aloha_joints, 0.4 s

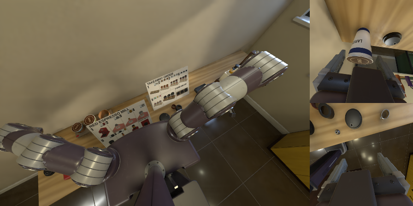R joints 84 29 30 101 0 21 -84, 96 -544 228, 0 0 -100, 0 -100 0, 94. L joints 49 70 14 61 -76 24 -69, 383 690 151, -1 59 -81, -100 -1 0, 94. Torso joints 877. Base. Camera -1 -26 932, 42 -18 -89, -40 -91 0
[0.853, 1.222, 0.245, 1.073, -1.324, 0.414, -1.213, 1.00, 1.472, 0.498, 0.523, 1.761, -0.001, 0.362, -1.471, 1.00, 0.877, 0.000, 0.000, 0.000]

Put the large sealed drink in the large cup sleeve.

[0.886, 1.435, 0.123, 0.920, -1.209, 0.412, -1.370, 1.00, 1.472, 0.498, 0.523, 1.760, -0.001, 0.362, -1.471, 1.00, 0.877, 0.000, 0.000, 0.000]
